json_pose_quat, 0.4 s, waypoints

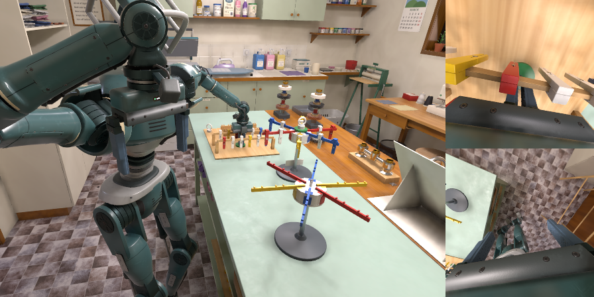R 330 -345 1290, -1 0 -100, -35 -94 0, 110. L 164 649 869, 0 0 -100, 82 57 0, 8. Base. Camera 602 -693 1511, -34 83 -44, 92 39 3
{"right": {"position": [0.330, -0.345, 1.290], "rotation": [0.001, -0.984, 0.178, 0.003], "gripper": 0.110}, "left": {"position": [0.164, 0.649, 0.869], "rotation": [0.001, -0.461, -0.887, -0.001], "gripper": 0.008}, "base": [0.000, 0.000, 0.000]}

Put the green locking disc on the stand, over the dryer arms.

{"right": {"position": [0.331, -0.344, 1.290]}, "left": {"position": [0.178, 0.642, 0.867], "rotation": [0.002, -0.462, -0.887, 0.000], "gripper": 0.009}}
